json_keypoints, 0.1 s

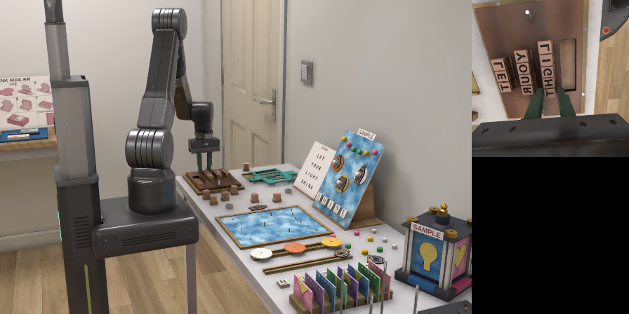R 329 345 45, 0 0 -100, -100 1 0, 24. Base. Camera -216 -1478 653, 33 90 -28, 94 -35 -1
{"arm": {"points": [329.0, 345.0, 164.9, 350.8, 344.4, 44.9, 306.8, 345.0, 44.9]}, "base": [0.0, 0.0, 0.000]}

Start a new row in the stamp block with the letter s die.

{"arm": {"points": [331.2, 342.3, 181.3, 356.0, 341.8, 61.3, 305.9, 342.0, 61.4]}, "base": [0.1, 0.0, 0.000]}
